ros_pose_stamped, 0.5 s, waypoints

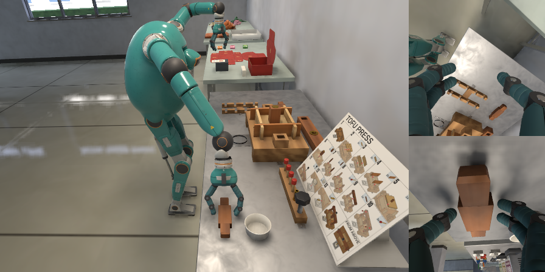R 305 -806 762, 1 -47 -88, 100 -1 2, 59, tips 0 -39 145, 12 38 146, -12 38 147. L 310 332 1067, 0 0 -100, 86 51 0, 60, tips 0 39 146, 12 -38 147, -12 -38 147. Base. Camera 290 -1419 1418, -6 86 -51, 100 4 -5
right_pose: {position: {x: 0.3052, y: -0.8057, z: 0.7619}, orientation: {x: 0.692, y: 0.680, z: -0.167, w: 0.175}}
right_gripper: {position: 0.0592}
right_thumb: {thumb_x: 0.0000, thumb_y: -0.0386, thumb_z: 0.1451}
right_index: {index_x: 0.0115, index_y: 0.0377, index_z: 0.1463}
right_middle: {middle_x: -0.0115, middle_y: 0.0378, middle_z: 0.1466}
left_pose: {position: {x: 0.3097, y: 0.3325, z: 1.0675}, orientation: {x: -0.494, y: -0.869, z: 0.001, w: 0.000}}
left_gripper: {position: 0.0603}
left_thumb: {thumb_x: 0.0000, thumb_y: 0.0391, thumb_z: 0.1458}
left_index: {index_x: 0.0115, index_y: -0.0383, index_z: 0.1465}
left_middle: {middle_x: -0.0115, middle_y: -0.0382, middle_z: 0.1470}
base: {forward: 0.0000, left: 0.0000, turn_left: 0.000}

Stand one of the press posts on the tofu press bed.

right_pose: {position: {x: 0.3052, y: -0.8057, z: 0.7599}, orientation: {x: 0.692, y: 0.680, z: -0.166, w: 0.175}}
right_gripper: {position: 0.0352}
right_thumb: {thumb_x: 0.0000, thumb_y: -0.0258, thumb_z: 0.1452}
right_index: {index_x: 0.0115, index_y: 0.0255, index_z: 0.1461}
right_middle: {middle_x: -0.0115, middle_y: 0.0251, middle_z: 0.1467}
left_pose: {position: {x: 0.3096, y: 0.3325, z: 1.0673}, orientation: {x: -0.494, y: -0.869, z: 0.001, w: 0.000}}
left_gripper: {position: 0.0606}
left_thumb: {thumb_x: 0.0000, thumb_y: 0.0390, thumb_z: 0.1458}
left_index: {index_x: 0.0115, index_y: -0.0375, index_z: 0.1472}
left_middle: {middle_x: -0.0115, middle_y: -0.0377, middle_z: 0.1471}
